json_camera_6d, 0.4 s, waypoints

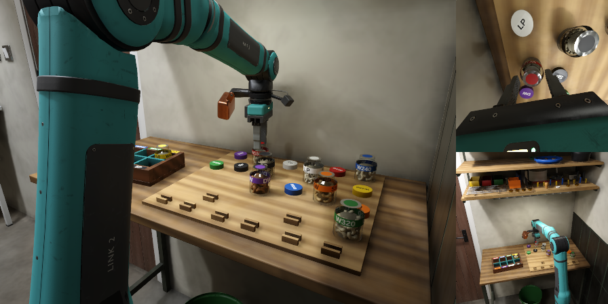R 98 -28 890, 2 95 31, -37 30 -88, 52. Camera 331, -2 -95 -31
{"arm": {"position": [0.098, -0.028, 0.890], "rotation": [0.928, 0.095, -0.359, -0.371, 0.296, -0.880], "gripper": 0.052}}

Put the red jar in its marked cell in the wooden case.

{"arm": {"position": [0.098, -0.028, 0.890], "rotation": [0.928, 0.097, -0.359, -0.371, 0.291, -0.882], "gripper": 0.000}}
